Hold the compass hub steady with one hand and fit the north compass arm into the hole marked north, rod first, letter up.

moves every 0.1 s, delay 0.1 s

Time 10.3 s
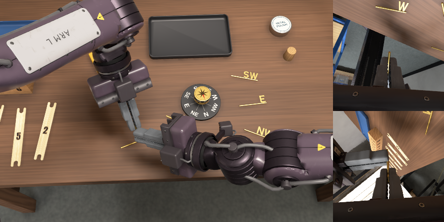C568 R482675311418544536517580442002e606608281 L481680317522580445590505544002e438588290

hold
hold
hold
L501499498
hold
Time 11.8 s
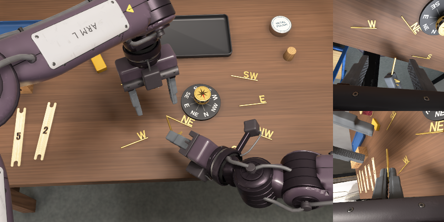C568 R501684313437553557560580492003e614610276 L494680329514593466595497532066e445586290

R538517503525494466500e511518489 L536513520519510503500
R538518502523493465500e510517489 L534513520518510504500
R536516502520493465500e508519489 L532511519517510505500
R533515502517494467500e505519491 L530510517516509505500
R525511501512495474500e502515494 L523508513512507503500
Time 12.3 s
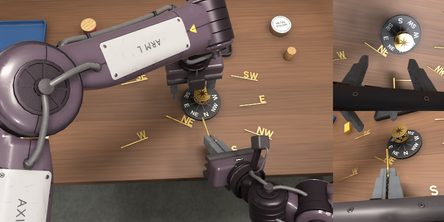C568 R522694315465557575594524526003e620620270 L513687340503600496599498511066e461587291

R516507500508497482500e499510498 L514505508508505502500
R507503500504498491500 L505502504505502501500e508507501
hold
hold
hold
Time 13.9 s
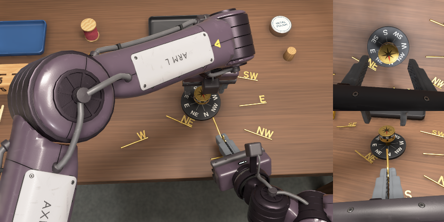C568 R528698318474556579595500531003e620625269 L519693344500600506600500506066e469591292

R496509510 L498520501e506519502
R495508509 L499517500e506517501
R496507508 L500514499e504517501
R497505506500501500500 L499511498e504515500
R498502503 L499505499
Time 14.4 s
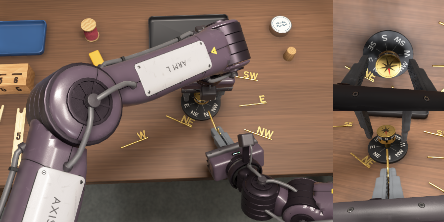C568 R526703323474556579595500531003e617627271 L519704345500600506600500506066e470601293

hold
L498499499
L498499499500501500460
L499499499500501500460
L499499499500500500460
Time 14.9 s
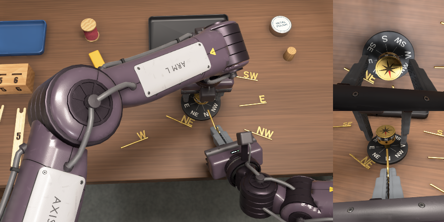C568 R526703324474556579595501531003e616628271 L519705345500600506600500505066e469603293

hold
hold
L499499499500500500460
L499499499500500500460
hold
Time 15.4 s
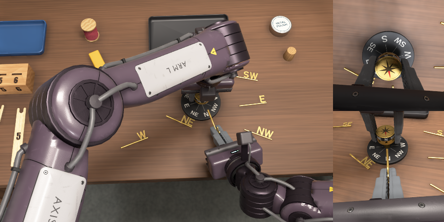C568 R525703324474556579595501531003e616628271 L519705345500600506600500505040e470603293

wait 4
R497500504
R496500509500499499500
R496500508
R498500505
hold
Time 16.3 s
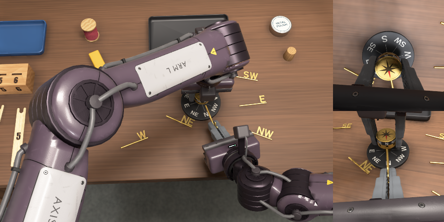C568 R524703327474556578595500532003e616628271 L519705345500600506600500505040e470603293

hold
hold
R499500500
R498500501
R498500502
R498499503
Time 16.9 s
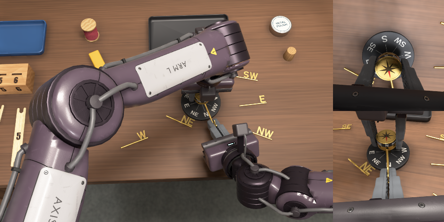C568 R524703328474556578595500532003e616629271 L519705345500600506600500505040e470603293

R498499503
R497499504
R497500506 L500499497
R497499505
R498499502 L499499497
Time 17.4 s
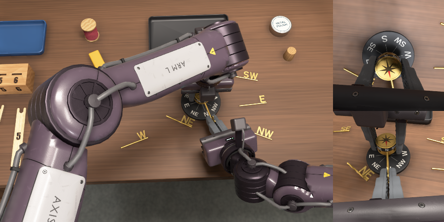C568 R523703331474556579595500531003e615629272 L519705345500600506600500505040e469603293

R498499501 L500499496
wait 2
R498499501
R498499502
R498499503501499501500
hold
R498499503
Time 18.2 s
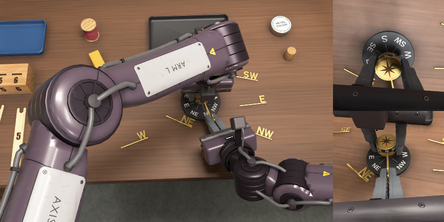C568 R523704332473556578595500532002e615629272 L519705345500600506600500505040e469603293

hold
hold
R499499501 L500499497
R500499499500500500521
hold
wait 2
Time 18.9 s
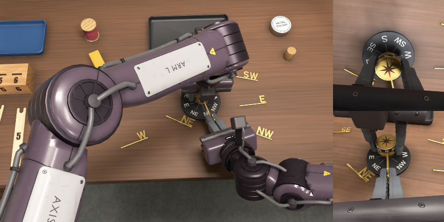C568 R523704332473556578595501532003e615629272 L518705345500600506600500505040e470603293

L499499498
hold
R499499497 L499499499500500500520
R501494492
R504488486
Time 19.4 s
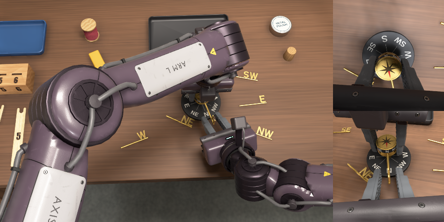C568 R523703331473556578595501532023e615629272 L519705345500600506600500505040e470603293

R506479481
R507472478
R507466477
R506466479 L498499498
R503476486
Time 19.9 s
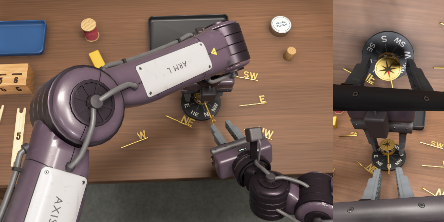C568 R527689321473556578595501532023e623624266 L519705345500600506600500505060e470603293

R501488493 L499497499
L499487498
R499499499 L499475496
L499462495
L500454495
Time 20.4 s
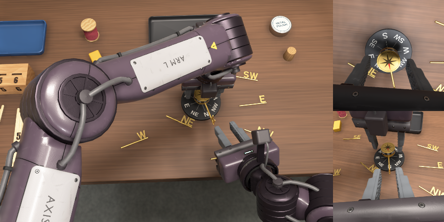C568 R528684318473556578595500532023e626622263 L519697345500600506600500505060e468599293

L500458496
L499469497
L499483498
hold
hold
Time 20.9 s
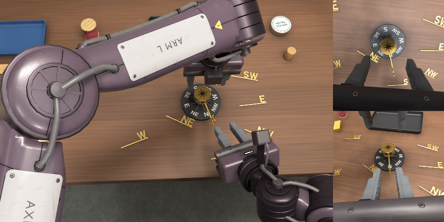C568 R528684318473556578595500532023e626622263 L519681343500600506600500505060e465589291

hold
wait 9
L498499499
hold
hold
hold
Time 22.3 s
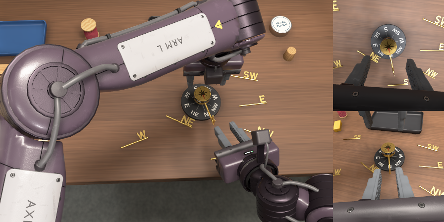C568 R528684318473556578595500532023e626622263 L519681344500600506600500505060e465589291

done
